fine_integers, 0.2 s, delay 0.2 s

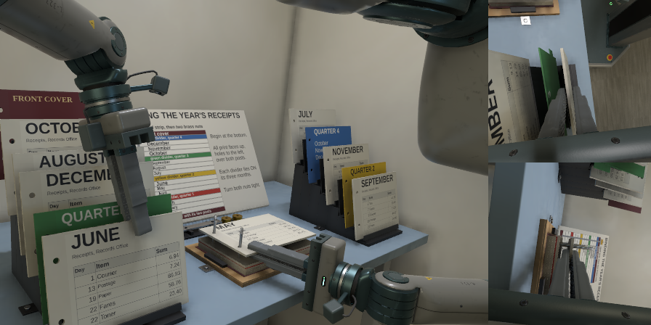R 411 114 50, 93 38 0, 0 0 100, 4. L 377 364 148, -21 -21 -96, -96 -14 24, 14. Base. Camera -177 580 383, 80 -57 -21, -56 -82 10
41058,11360,5030,10057,14911,14897,367,37743,36407,14821,21747,-18339,-410,1378,0,0,0

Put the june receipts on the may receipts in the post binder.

41069,11311,5051,10062,14921,14885,1367,37674,36346,14651,21756,-18340,-392,0,-15,18,2
